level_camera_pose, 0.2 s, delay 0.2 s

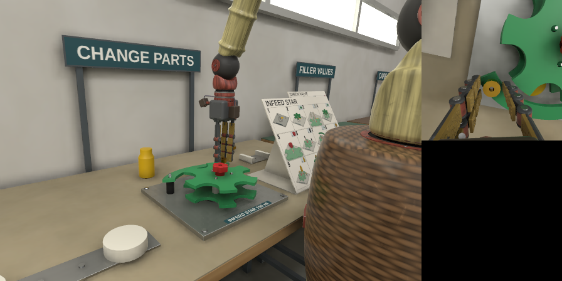R 42 237 777, 0 100 0, -57 0 -82, 37. Base. Camera 1140, 1 23 97, 100 -2 0
R510559444500600500443500418037 B500500500

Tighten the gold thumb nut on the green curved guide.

R510556444500600500500500400037
